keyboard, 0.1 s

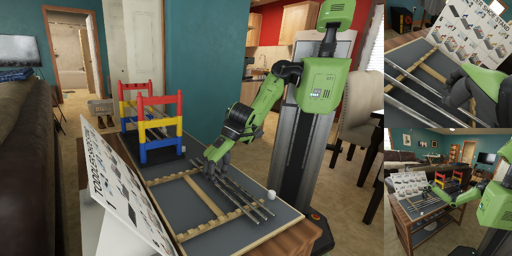R 95 380 573, 6 100 5, -87 8 -49, 17, tips 15 31 125, 24 63 125, 6 63 125, -10 40 67. Base. Camera 441, 1 34 94, 100 -3 0

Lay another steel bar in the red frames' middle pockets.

> f3 x1
